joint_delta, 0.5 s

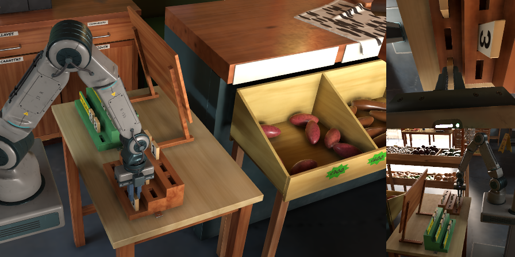R joints 35 27 20 135 -26 21 -85, 391 -107 65, -1 0 -100, 100 3 -1, 11. Torso joints 581. Base. Camera 44 -1117 1103, 38 72 -58, 90 -42 7

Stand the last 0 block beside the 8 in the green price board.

R532438561500556563473489 B500500500
